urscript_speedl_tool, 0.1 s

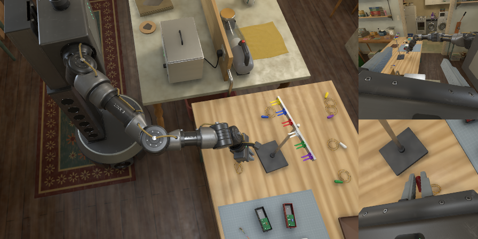R 284 1175 387, 56 82 -11, -11 -5 -99, 12. L -115 723 1081, 28 11 -95, -93 28 -24, 110. Base. Camera 1263, -2 90 43, 100 2 0

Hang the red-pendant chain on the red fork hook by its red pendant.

speedl(in_tool([0.131, 0.003, -0.205, 0.11, 0.07, -0.20]), a=5) # right
rq_move(255) # right
speedl(in_tool([0.000, 0.000, 0.000, 0.00, 0.00, 0.00]), a=5) # left
rq_move(0) # left
set_base([0.000, 0.000, 0.00])
